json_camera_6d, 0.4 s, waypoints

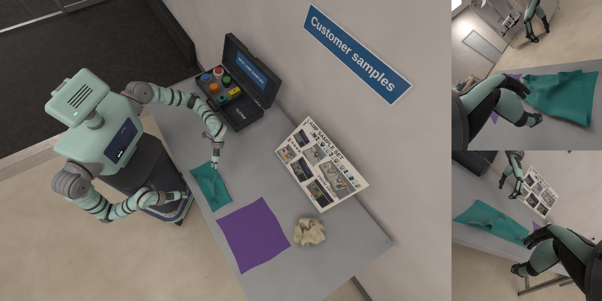R -228 235 1113, 18 33 93, 98 -18 -13, 44, tips 12 11 105, 18 68 105, 3 68 105. L -58 69 1190, -2 49 87, 6 -87 49, 44, tips 13 -11 104, 18 -68 105, 3 -68 105. Base. Camera 1207, -2 -44 -90
{"right": {"position": [-0.228, 0.235, 1.113], "rotation": [-0.121, -0.927, 0.356, 0.975, -0.177, -0.131], "gripper": 0.044, "thumb": [0.012, 0.011, 0.105], "index": [0.018, 0.068, 0.105], "middle": [0.003, 0.068, 0.105]}, "left": {"position": [-0.058, 0.069, 1.190], "rotation": [-0.998, -0.064, 0.016, 0.064, -0.871, 0.488], "gripper": 0.044, "thumb": [0.013, -0.011, 0.104], "index": [0.018, -0.068, 0.105], "middle": [0.003, -0.068, 0.105]}, "base": [0.000, 0.000, 0.000]}

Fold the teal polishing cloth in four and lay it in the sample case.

{"right": {"position": [-0.192, 0.212, 1.124], "rotation": [0.222, -0.972, 0.069, 0.967, 0.211, -0.141], "gripper": 0.045, "thumb": [0.012, 0.011, 0.105], "index": [0.018, 0.068, 0.105], "middle": [0.003, 0.068, 0.105]}, "left": {"position": [-0.036, 0.089, 1.179], "rotation": [-0.954, -0.088, -0.285, -0.051, -0.893, 0.448], "gripper": 0.045, "thumb": [0.013, -0.011, 0.104], "index": [0.018, -0.068, 0.105], "middle": [0.003, -0.068, 0.105]}, "base": [0.000, 0.000, 0.000]}
